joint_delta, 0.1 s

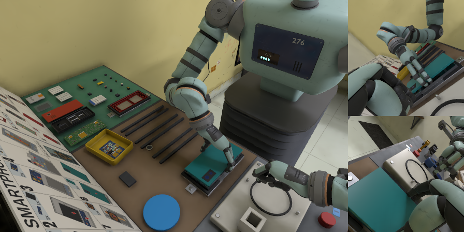R joints 45 17 -28 111 95 -115 10, 422 4 37, -1 0 -100, 1 100 0, 78, tips 13 -7 104, 18 83 105, 3 84 105. L joints 57 79 -60 117 148 -35 -61, 438 136 80, 2 -45 -90, -16 88 -44, 0, tips 18 -37 67, 15 -40 105, 5 -37 62. Torso joints 162. Base. Camera 804 197 537, -56 -52 -64, -69 73 1

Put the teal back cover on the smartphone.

R497499501500495502493485t500510502i500494501m500497500 L500500500500501500499500t500500500i500500500m500500500 B500500500
